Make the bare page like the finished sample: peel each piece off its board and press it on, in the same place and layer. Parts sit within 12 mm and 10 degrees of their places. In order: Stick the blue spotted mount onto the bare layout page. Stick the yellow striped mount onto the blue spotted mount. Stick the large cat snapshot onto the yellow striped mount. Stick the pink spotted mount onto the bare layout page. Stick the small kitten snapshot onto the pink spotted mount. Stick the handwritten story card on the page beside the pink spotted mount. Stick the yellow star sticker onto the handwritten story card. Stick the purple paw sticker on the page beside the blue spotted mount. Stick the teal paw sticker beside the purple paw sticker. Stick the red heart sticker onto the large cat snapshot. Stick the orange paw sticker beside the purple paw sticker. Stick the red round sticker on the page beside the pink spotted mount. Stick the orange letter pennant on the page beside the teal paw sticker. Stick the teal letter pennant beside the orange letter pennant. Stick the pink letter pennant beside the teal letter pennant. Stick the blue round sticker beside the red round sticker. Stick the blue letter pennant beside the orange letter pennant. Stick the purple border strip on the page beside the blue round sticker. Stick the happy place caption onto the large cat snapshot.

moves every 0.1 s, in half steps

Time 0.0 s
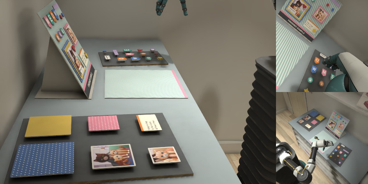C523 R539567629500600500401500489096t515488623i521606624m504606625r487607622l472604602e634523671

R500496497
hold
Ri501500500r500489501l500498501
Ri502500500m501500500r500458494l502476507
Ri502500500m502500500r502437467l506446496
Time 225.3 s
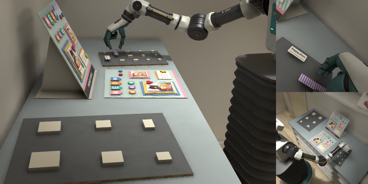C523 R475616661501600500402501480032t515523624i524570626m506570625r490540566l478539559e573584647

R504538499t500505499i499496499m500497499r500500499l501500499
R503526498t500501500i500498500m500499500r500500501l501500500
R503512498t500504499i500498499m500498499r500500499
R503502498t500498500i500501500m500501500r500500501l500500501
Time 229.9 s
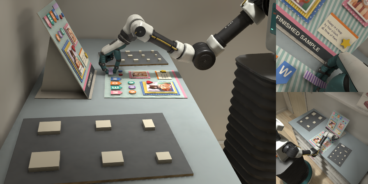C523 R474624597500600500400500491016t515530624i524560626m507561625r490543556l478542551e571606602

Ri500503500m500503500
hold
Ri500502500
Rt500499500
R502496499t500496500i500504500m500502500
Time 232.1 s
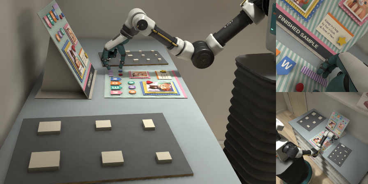C523 R478618600506600501401506491036t515522624i524573625m506573626r490540566l479539559e570605604

R481456579500494503500
R475468597498492504500i500499500
R474478605499492506500
R472480604499492506500
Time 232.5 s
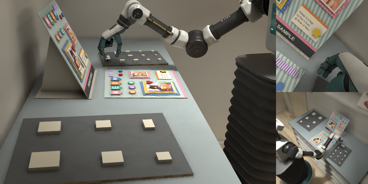C523 R473613618503600500401503486036t515521624i524572625m506573626r490540566l479539559e567597620

R477484593499492506500
R479486583499492506500
R484488564
R491490540501496502500
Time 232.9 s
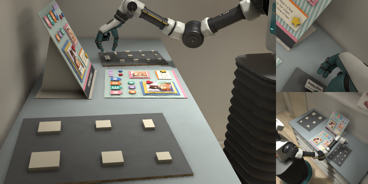C523 R467611637501600500402500480036t515521624i524572625m506573626r490540566l479539559e565589630

R498494520501498502500
hold
hold
hold
hold
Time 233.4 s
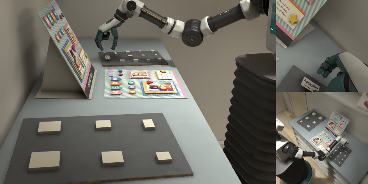C523 R467610639500600500402500480036t515521624i524572625m506573626r490540566l479539559e564588631

R500508497
R500520497
R502534499
R503540500m500499499
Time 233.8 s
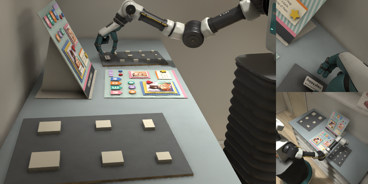C523 R466616639500600500402500480036t515521624i524572625m506573626r490540566l479539559e565589631

R504536499t500505500i500498500m500497499l500500499
R503526498t500502500m500498500l500500501
R503512498t500503500i500498500m500498500l500500499
Rt500499500m501500500l500500501
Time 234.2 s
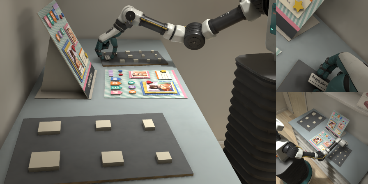C523 R467622638500600500402500480031t515524624i524570625m506570625r490540566l479539559e566591630

hold
Rt500505500i500495500m500495500
Rt500510500m500490500
Rt500504500i500495500m500495500
Ri500495500m500495500
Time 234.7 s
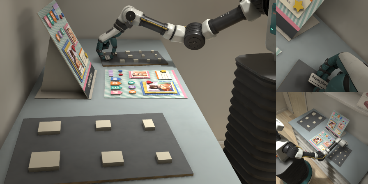C523 R467622639500600500402500480020t515529625i524565625m507563625r490540566l479539560e566591630

Rt500501500i500499500m500499500
Rt500507498i499499499m500497499r500500499l500500498
R503494498t501510498i499498499m500496498r500500497l501500497
R502480499
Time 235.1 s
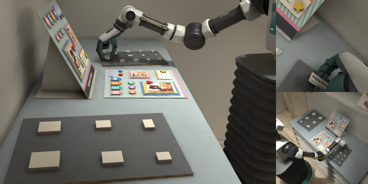C523 R467621638500600500402500480018t516530624i523564625m507563625r490540564l479539558e566591630

R503464495i500497499m499495498r500500497l501501497
R521456475500504500500t500508498i500496499r500500497
R543458451500510500500l500500498
R561470429500514500500r500500497l500500498
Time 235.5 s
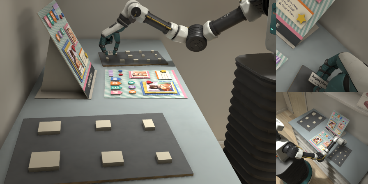C523 R472614632500600500401500484018t516530624i524563625m506563625r490540561l479540555e569593631

R568480415500516500500
R573486409499516498500r500501497l500501498
R572488410499516498500
R573492409499518498500
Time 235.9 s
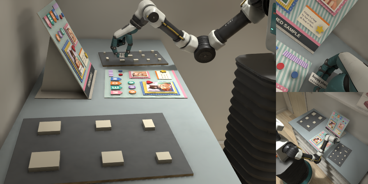C523 R487611614499600500400499496018t516530624i524563625m506563625r490541558l478541553e577605625

R572492410500518500500r500501499l500501498
R568492415500516500500
R560494424500514497500
R545494444500510497500t499508498r499501499
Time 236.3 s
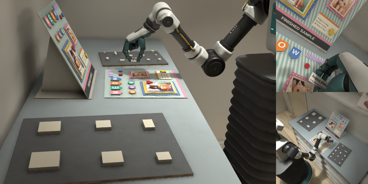C523 R500610597500600500400500508018t516530624i524563625m506563625r490542557l478541551e583614605

R532496460500506497500
R517496479
hold
R502496499500500500500
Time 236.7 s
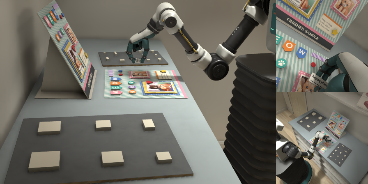C523 R503610594500600500400500510018t515530624i524563625m506563625r490542556l478542551e585615597

hold
B499501501
B494505505
B484513514
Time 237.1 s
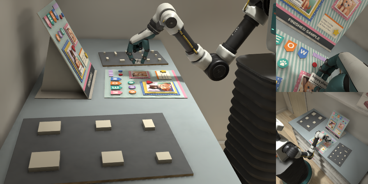C523 R503611592501600500400501509018t515530624i524563625m506563625r490542556l478542551e585615596

B472522523
B463528531
B458532535
R503498500 B457533536
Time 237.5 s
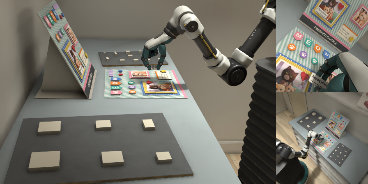C523 R521610570500600500400500499018t515530624i524563625m506563625r490542556l478542551e599615583

B461529533
B467524527
B478517519
B489509510
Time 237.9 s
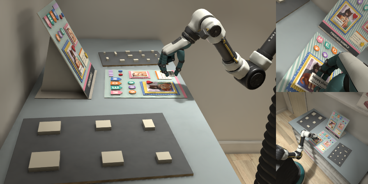C523 R535610556500600500400500492018t515530624i524563625m506563625r490542556l478542551e614615574

hold
hold
hold
hold
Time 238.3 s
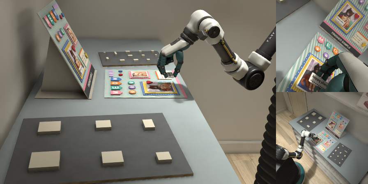C523 R533611556501600500400501492018t515530624i524563625m506563625r490542556l478542551e614615573

hold
hold
hold
hold
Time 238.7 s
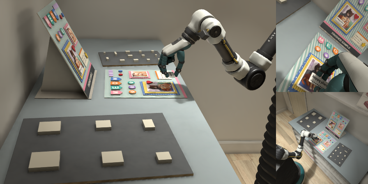C523 R534610556500600500400500492018t515530624i524563625m506563625r490542556l478542551e614615573

hold
hold
R503508498t501508498m500495498r500501499
R503520498500498500500
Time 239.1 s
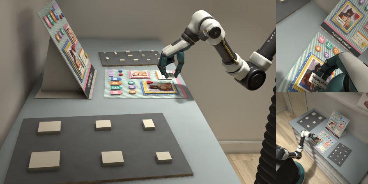C523 R534612555500600500400500492018t515530624i524563625m506563625r490543556l478542551e615616573

R503534500
R501542502501498502500
R502538499
R503528498t500506499m500496499
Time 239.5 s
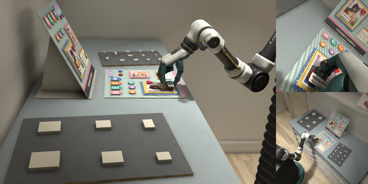C523 R534620556500600500400500491018t515530624i524563625m506563625r490543556l478542551e619618575

R503514498t500502500i500499500m500499500
Rt500499500i500501500m500501500
Rt500497500i500504500m500503500
Ri500504500m500504500
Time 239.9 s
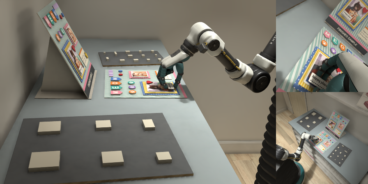C523 R534622556500600500400500491023t515527625i524566625m506565625r490543556l478542551e621619575

Ri500502500
hold
hold
R503494500t500497500i500502500m500504500r500499501l500499501
R504490499m500503500r500499502
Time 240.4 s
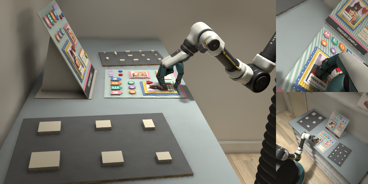C523 R534621556500600500400500491028t515525625i524568625m506569625r490542556l478541551e621619575

R508486501i500502500r500500505l501498505
R518486501r500499504l501499504
R527492502i500501500r500499506
R527498502l500500502
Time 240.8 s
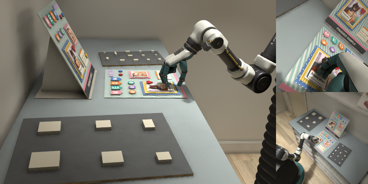C523 R538620556500600500400500491031t515524625i524569625m506570625r490541562l478540555e622619575

R518502501r500499504
R510508500r500500502l500500502
R504514499r500500502
Rr500500501l501500502
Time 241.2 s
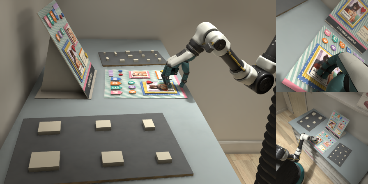C523 R539621556499600500400499491030t515524625i524569625m506569625r490541566l478540558e625620576

R504508499
hold
Ri500501501m500501501l500500501
R504504499
R504492499m500502501
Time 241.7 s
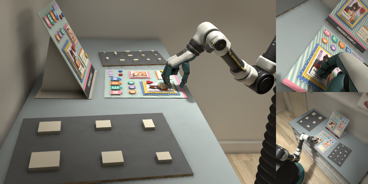C523 R539621556499600500400499491031t515524625i524570626m506570625r490540566l479539559e625621576

R502476499t500495500i500507501m500507501
R502452499t500491500i500510500m500511500
R503434498i500507500m500507500
R503438498i500503499m500503499
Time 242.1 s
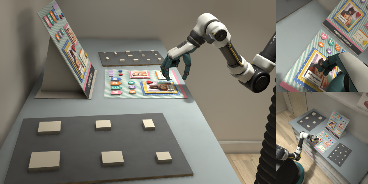C523 R539612556500600500400500491048t515516625i524579626m506579626r490540566l478539559e620618574

R502454499
R503474500
hold
hold
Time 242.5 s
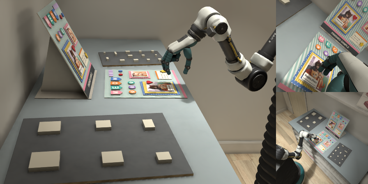C523 R539608556500600500400500491049t515515625i524579625m506579625r490540566l479539559e616616572

hold
hold
hold
hold
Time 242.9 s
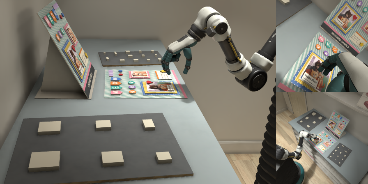C523 R539608556500600500400500491049t515515625i524579625m506579625r490540566l479539559e616616572

hold
hold
hold
hold
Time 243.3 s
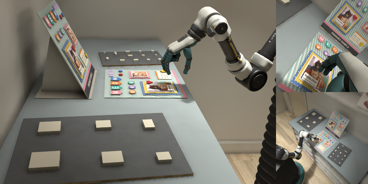C523 R539608556500600500400500491049t515515625i524579625m506579625r490540566l479539559e616616572

done
